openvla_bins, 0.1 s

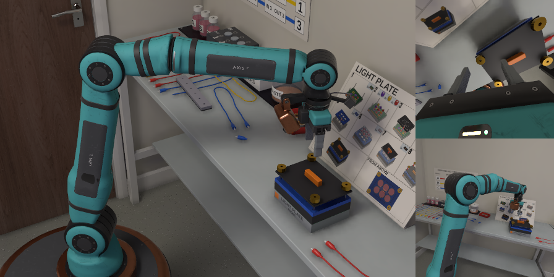R 284 14 1673, 2 83 56, 15 55 -82, 70. Base. Camera 1110, -2 -83 -56

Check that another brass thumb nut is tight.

127 126 113 128 128 128 162 128 128 128
